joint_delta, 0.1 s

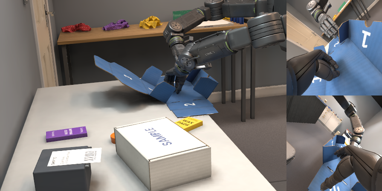R joints 89 52 -101 92 137 -56 -75, 492 -140 850, -2 21 -98, -9 97 21, 81, tips 13 -11 103, 18 87 105, 3 90 105, -10 90 102, -23 88 86. L joints 92 30 -111 86 123 -26 -45, 559 5 817, 13 -17 -98, -20 96 -19, 6, tips 12 -30 104, 18 -49 106, 3 -49 105, -11 -49 103, -23 -52 92. Torso joints 612. Base. Camera 830 1513 1270, -9 -95 -29, -99 11 -7

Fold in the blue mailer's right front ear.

R480464507495497481470500t500501500i500503499m500500500r500500500l500500500 L480498505490503502485516t504516503i500500500m500500500r500499500l500500500 T499 B500500500
